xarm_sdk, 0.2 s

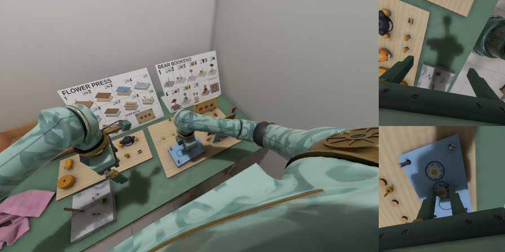R 383 -163 878, 0 -1 -100, -100 -1 0, 28. L 356 103 1034, 0 0 -100, -100 -10 0, 110. Base. Camera 109 -35 1441, 54 -28 -79, -46 -89 0
right.set_servo_cartesian([382.6, -162.6, 878.4, -179.7, -0.4, -89.6])
right.set_gripper_position(214)
left.set_servo_cartesian([356.4, 102.9, 1034.0, -180.0, 0.0, -84.3])
left.set_gripper_position(850)
base.move(0.0, 0.0, 0.0)

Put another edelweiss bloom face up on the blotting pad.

right.set_servo_cartesian([382.9, -162.7, 875.9, -179.8, -0.4, -89.6])
right.set_gripper_position(197)
left.set_servo_cartesian([356.5, 102.7, 1033.8, -180.0, 0.0, -84.3])
base.move(0.1, 0.0, 0.0)
